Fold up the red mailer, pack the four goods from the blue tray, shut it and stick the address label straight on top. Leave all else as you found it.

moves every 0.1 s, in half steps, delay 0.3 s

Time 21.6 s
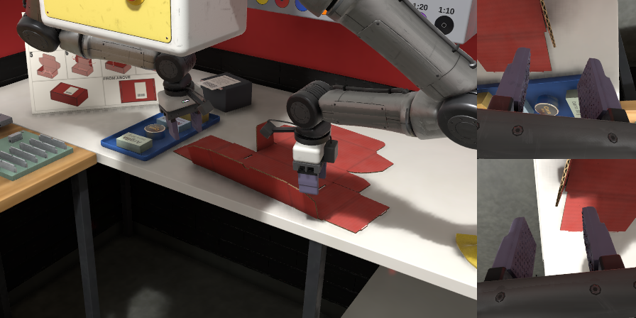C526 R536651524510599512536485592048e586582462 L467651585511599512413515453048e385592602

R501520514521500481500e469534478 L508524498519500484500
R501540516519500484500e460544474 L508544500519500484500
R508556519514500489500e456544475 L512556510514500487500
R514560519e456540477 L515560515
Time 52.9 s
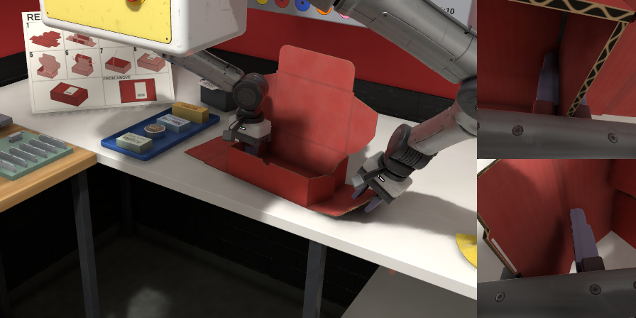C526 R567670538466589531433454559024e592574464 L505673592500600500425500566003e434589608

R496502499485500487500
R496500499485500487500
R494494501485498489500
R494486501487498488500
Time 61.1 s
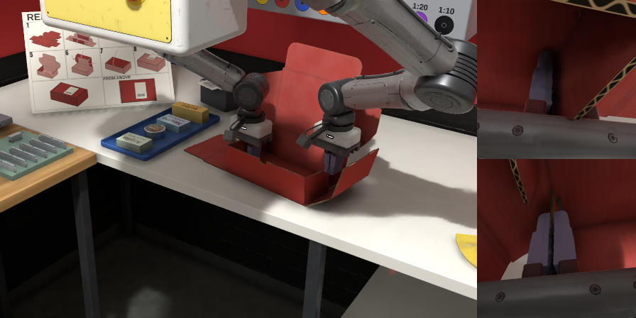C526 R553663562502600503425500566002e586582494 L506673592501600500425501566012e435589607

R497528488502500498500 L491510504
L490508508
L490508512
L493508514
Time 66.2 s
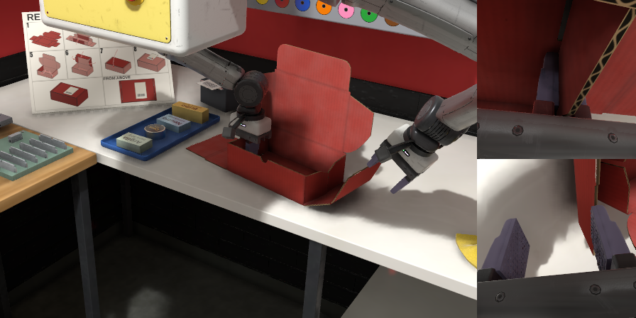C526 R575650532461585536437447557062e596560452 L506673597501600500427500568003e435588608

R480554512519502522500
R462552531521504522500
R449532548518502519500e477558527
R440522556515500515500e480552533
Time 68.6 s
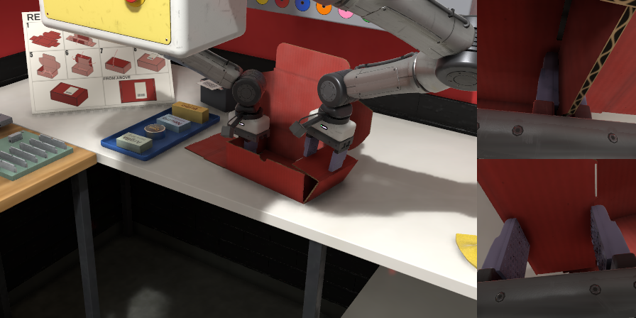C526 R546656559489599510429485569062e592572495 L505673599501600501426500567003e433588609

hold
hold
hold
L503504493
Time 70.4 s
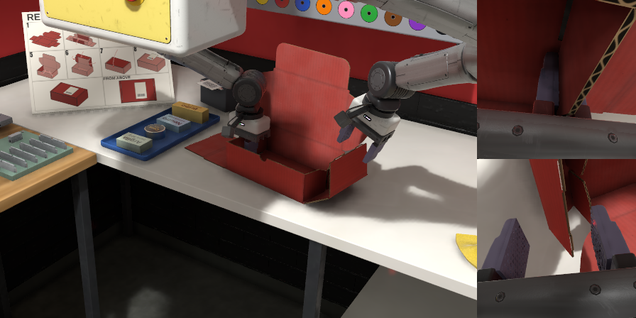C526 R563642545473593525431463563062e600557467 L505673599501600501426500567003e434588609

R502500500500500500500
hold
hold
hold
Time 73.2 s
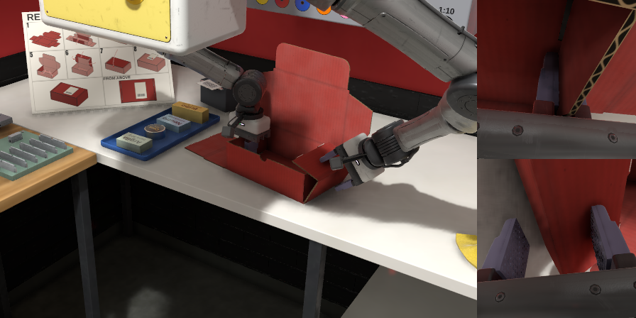C526 R551660556446568549449427546062e592576472 L505673599501600501426500567003e434588608

hold
hold
R495502503492500491500
R491502506485500485500e516452574
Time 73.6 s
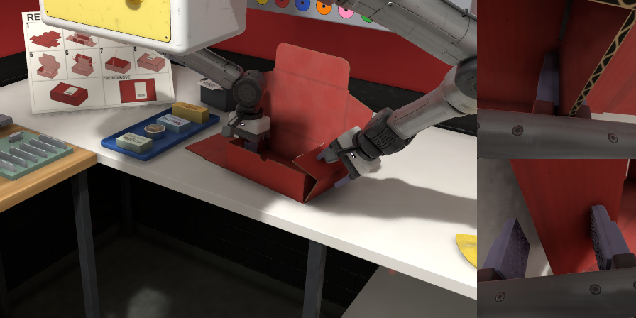C526 R551659557450573546446432549062e595570479 L505673599501600501426500567003e434588608

R490496510484500483500e511450581
R490498508482500481500
R488500513479500478500
R487502515479500476500
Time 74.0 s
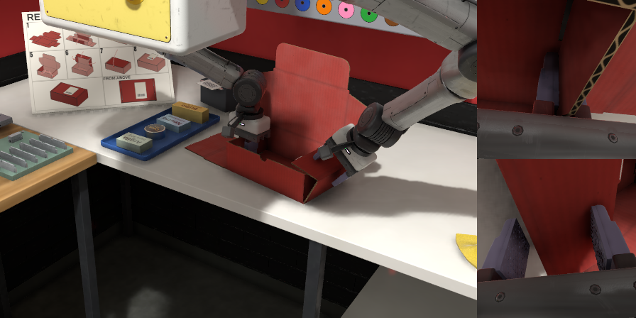C526 R549660558455579541441439553062e597565487 L505673599501600501426500567003e434588608

R485504515478500474500
R479508519476500474500
R479510519476500474500
R488514511476500474500e477506562
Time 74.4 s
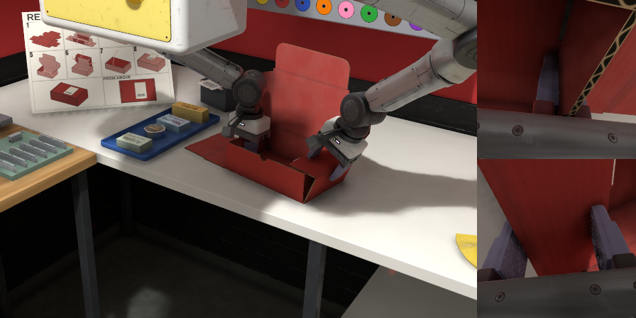C526 R547659560469590529433457561062e596562496 L506673599501600501426500567003e434588608

R497518503479500476500e476504558
R500520498479500476500
R500520498479500478500
R500514498485500487500
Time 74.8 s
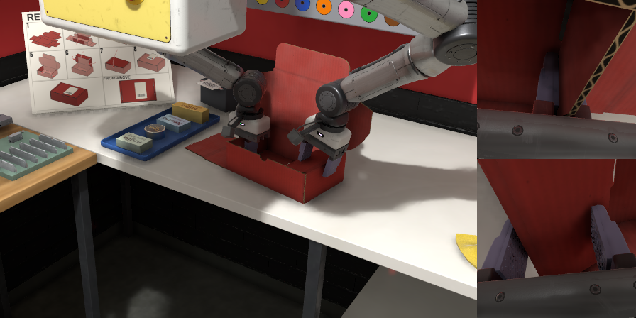C526 R543661564487598513427481566062e592565507 L505673599501600501426500567003e434588608

hold
hold
hold
R506512491495500495460
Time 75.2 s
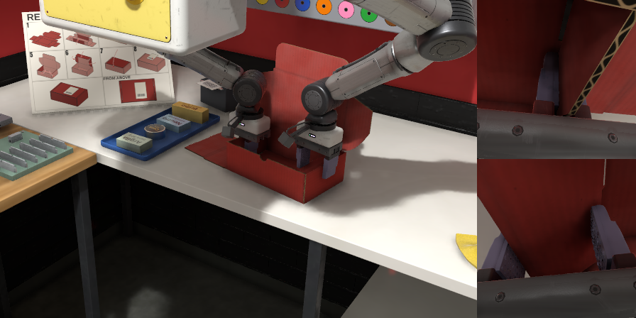C526 R543664564500600501426499568062e587566516 L505673599501600501426500567003e434588608

R513522485487500488460
R517526482485500485460
R515522483484498483500
R516514480484500483460
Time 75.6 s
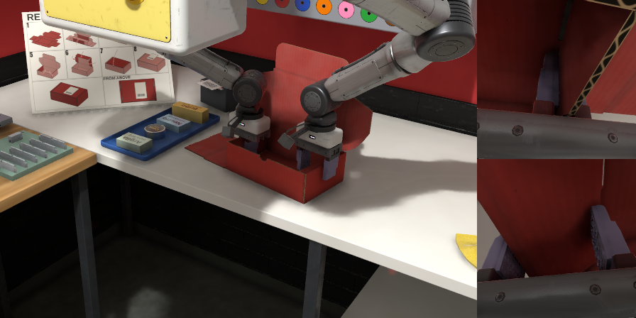C526 R544665563502600499426503568062e586566517 L505673599501600501426500567003e434588608

R515506483485500485490
R511502483485498485490 L501522494
R514504481484498483490
R514506481484498483490
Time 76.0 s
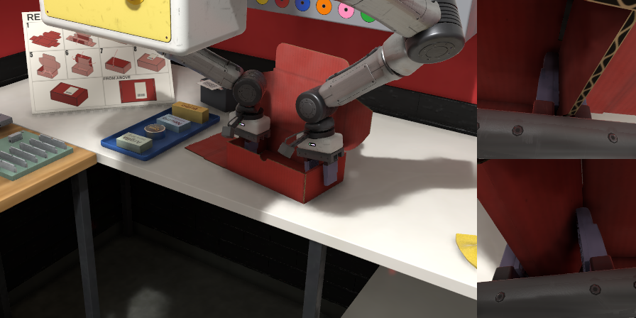C526 R547669560514598488428518567036e583568521 L505673599501600501426500567003e434588608

R507506486487498486490
R506508489490498490490e486502519
R501508494492500493490e487502517
R499508494495500495490
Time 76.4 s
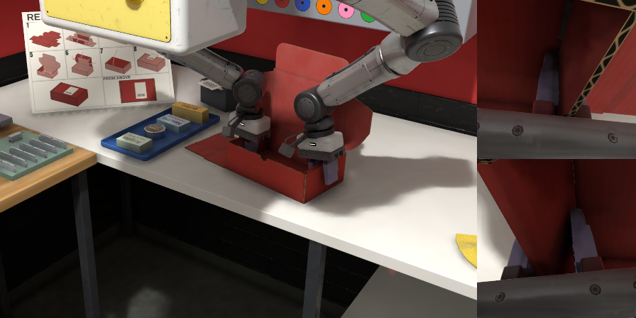C526 R549668558519597483429526565022e582568522 L506673599501600501426500567003e434588608

R499508494495498495490
hold
hold
R501512494492498493510 L499522494500500500537
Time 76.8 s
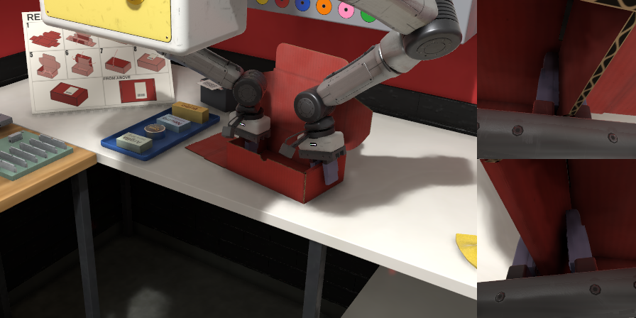C526 R549668558520597483429526565020e582568523 L506673599501600501426500567003e434588608

R502516491492498493508
R502520491
R504524489
R504530489
R501522496
R501522496
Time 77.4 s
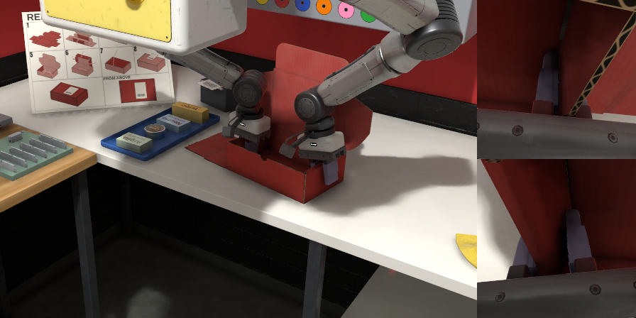C526 R549668558519597483429526565021e582568523 L506673598502600501426501567008e434588608

R501526496
R501528496 L493518495499500504500
hold
hold
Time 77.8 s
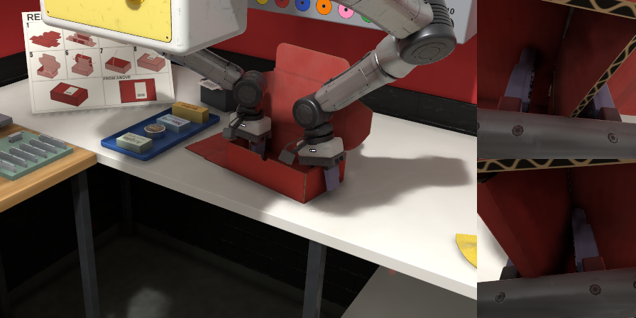C526 R550672557521596480429529564029e580570524 L507673598503600501426501567040e434588608

hold
R499508496 L487508495497500505500
R497492497500502500500 L484492493495502507500
R496490501510502510500e519486484 L485458495
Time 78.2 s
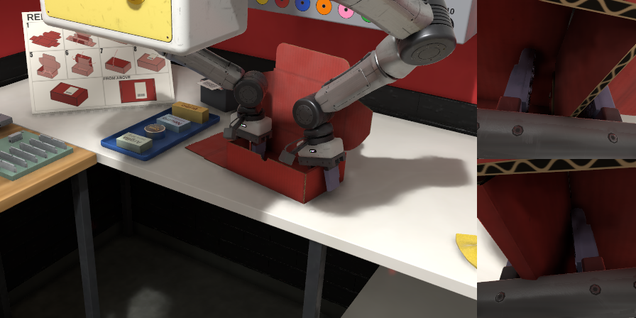C526 R550672557521596481429529564028e580570524 L507673598502600501426501567040e434588608

R495494505521500524500e529486465 L494420499
R498496511529500529500 L501398504
R494498509529500529500 L499404504
R495502503518500519500 L496440501e492470522
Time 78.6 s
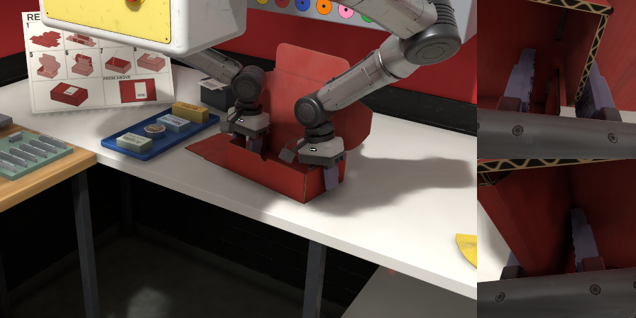C526 R549670557516598485428522566028e582569523 L504667597499600500427500568040e433587610

hold
R500500502500500502500
hold
hold
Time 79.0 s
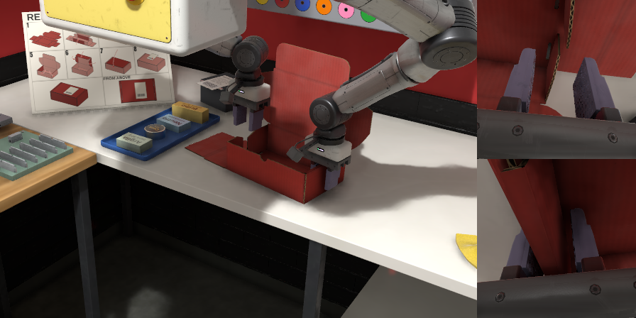C526 R548670559500600501426499568028e587568513 L504651598499600499427500568040e429579617

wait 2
R498504500
R498504502
hold
R500502500
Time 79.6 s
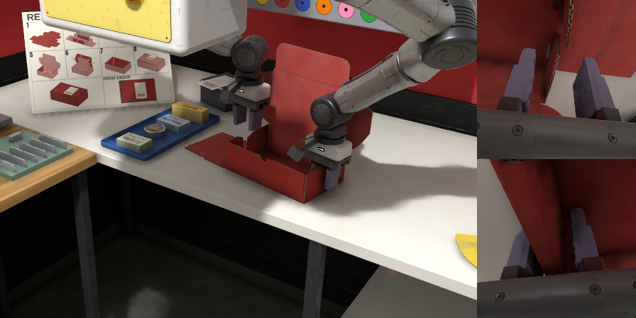C526 R548670559499600501426499568028e588568513 L504651598499600499427500568040e429579617

hold
hold
R500506500500500500472 L470500531
R500512500 L439500560
R496514501502500502500 L422504574497500497500
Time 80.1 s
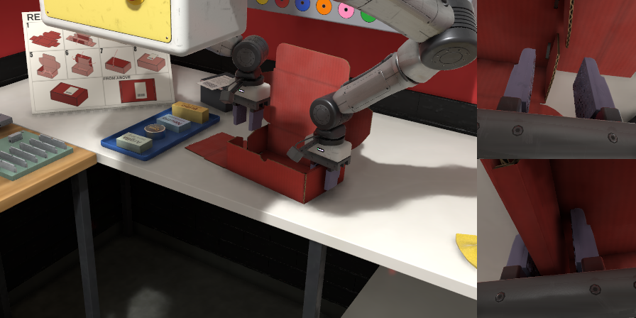C526 R548670559499600501426499568028e587569513 L504651598499600499427500568040e429579617

R498512498503500503500 L429514568494500493500e421482515
R501516496503500503500 L433530561489500488500e426488508
R499518496503500503500 L436544557484500483500
R501520496503500503500 L443556549481500479500
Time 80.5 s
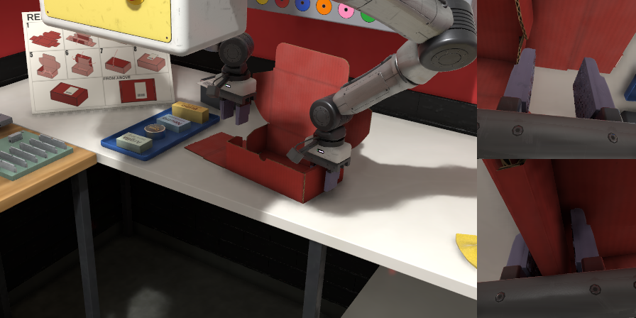C526 R548671560499600502426498568027e587569513 L494651608500600499427501568040e418576620

R501524496505500503500 L455562538482500481500
L474566522486500484500
L491562506492500490500
R499524496500500500500 L510538488492500491500
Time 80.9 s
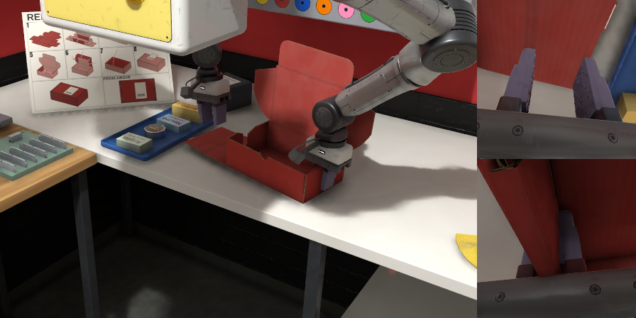C526 R548671559496600504426494568009e587569511 L481660620512599488428517567040e404576620

L520506479492500491500
R500524498498500498500 L520478479487500486500
R500524498497500497500 L522458477481500479500
R498524498495500495500 L532450469478500474500
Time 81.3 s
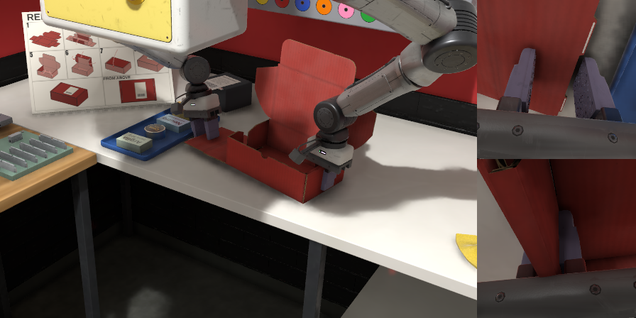C526 R548671559495600505427493568009e588570511 L479672622521596480430529565040e403582616

R498524498495500495500 L541456461478500474500e489500498
L542490456484500483500
L530520467492500493500
L518522478
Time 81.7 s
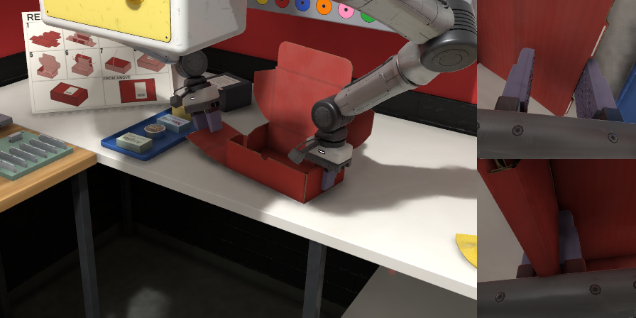C526 R548671559499600501426499568009e587569513 L482665620532590470434544561040e399581615

L506508491
hold
hold
L496510501503500503460
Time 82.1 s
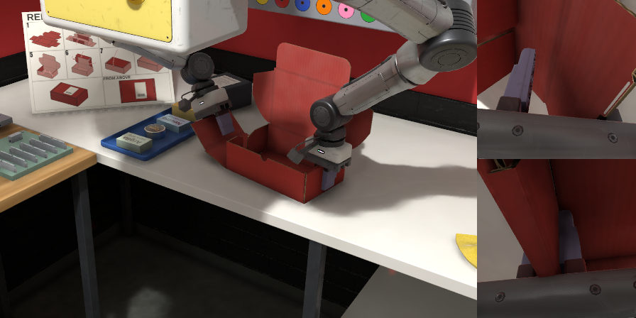C526 R548671559500600501426499568009e586570513 L489666613538585464438553557040e402585614

L494520501505500505500
L494524501506500507500
L496522501508500509500
L498516498509500512500
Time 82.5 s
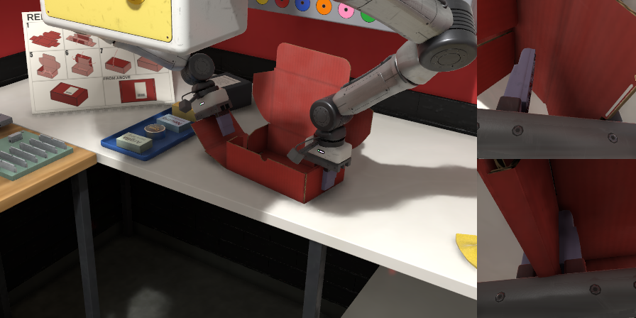C526 R548671559500600501426500568009e586570513 L489666613538585464437552558040e403585613

L504506491511500512500
L511502485511502514500
L511502485511500514500
R495524497 L506504491511500514500
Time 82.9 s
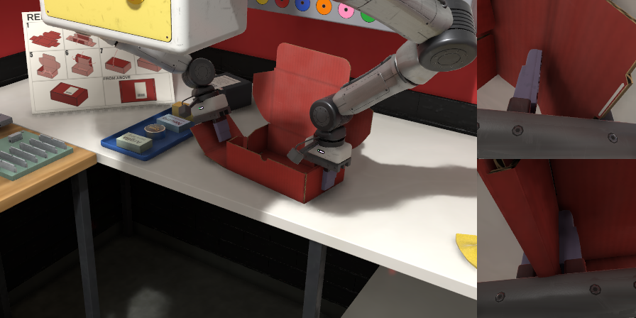C526 R548672559500600500426500568009e587569513 L487670615532590470434544561025e405585613

L501502496513500514500e522490510
L503496493513500514500
L505488493511500514500
L505484493511500512500
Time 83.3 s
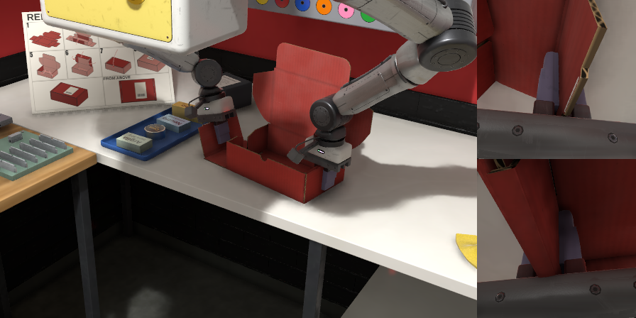C526 R548672560500600501426500568009e586570513 L489670613524595477430533564002e408584615

L506480491511500514500
L511472485516500517500
L518462480519500522500
L531454471519500522500
